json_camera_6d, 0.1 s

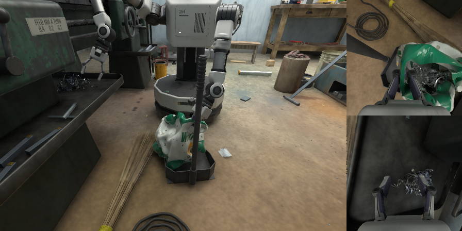R -417 -205 856, -43 89 17, -83 -31 -46, 66. L 76 69 797, -51 85 13, -53 -44 73, 1. Camera 733, 0 -86 -52
{"right": {"position": [-0.417, -0.205, 0.856], "rotation": [0.357, 0.340, -0.870, -0.829, -0.314, -0.463], "gripper": 0.066}, "left": {"position": [0.076, 0.069, 0.797], "rotation": [-0.674, -0.300, -0.675, -0.533, -0.435, 0.725], "gripper": 0.001}}

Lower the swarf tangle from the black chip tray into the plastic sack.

{"right": {"position": [-0.426, -0.206, 0.851], "rotation": [0.228, 0.310, -0.923, -0.835, -0.426, -0.349], "gripper": 0.095}, "left": {"position": [0.076, 0.068, 0.796], "rotation": [-0.673, -0.301, -0.676, -0.533, -0.436, 0.725], "gripper": 0.000}}
